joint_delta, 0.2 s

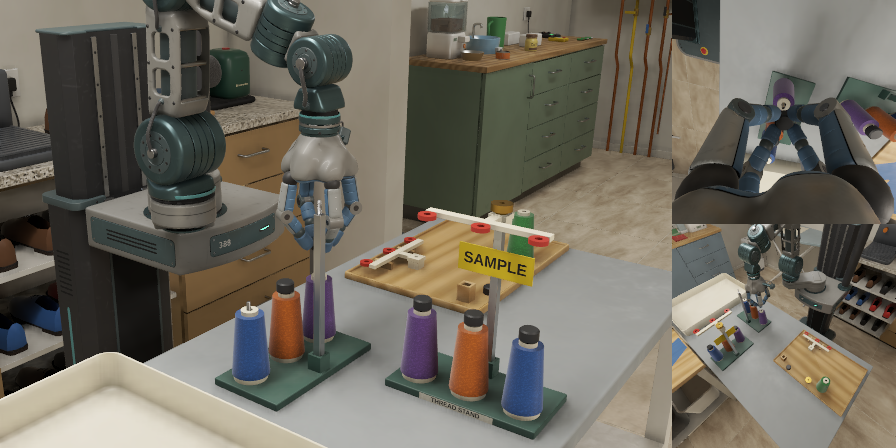R joints 45 -45 -5 123 0 62 31, 461 -113 988, 0 0 -100, 86 -50 0, 20, tips 0 -19 157, 20 0 157, 0 19 158, -19 0 157. Torso joints 574. Base. Camera 1130 -1015 1398, -55 77 -33, 81 58 1

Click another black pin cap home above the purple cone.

R500499516528499457501485t500515493i478500488m500475486r522500488 B500500500
